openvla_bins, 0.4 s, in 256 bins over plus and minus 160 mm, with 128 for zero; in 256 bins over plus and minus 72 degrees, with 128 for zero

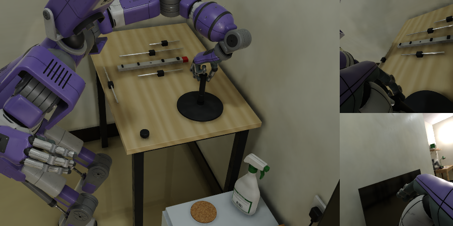R -233 78 867, 75 26 61, 58 19 -79, 96, tips 15 -12 123, 21 106 124, 4 106 125, -13 107 122. L 123 -130 1492, -4 76 65, 91 30 -29, 15, tips 17 -30 124, 26 -60 125, 5 -61 125, -11 -43 56. Base. Camera 997, 5 -76 -65

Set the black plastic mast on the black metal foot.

128 128 128 128 128 128 255 128 128 128 128 128 128 128 128 128 128 128 128 128 128 128 131 83 90 62 128 131 128 128 125 128 128 124 128 128 128 128 128 128 128
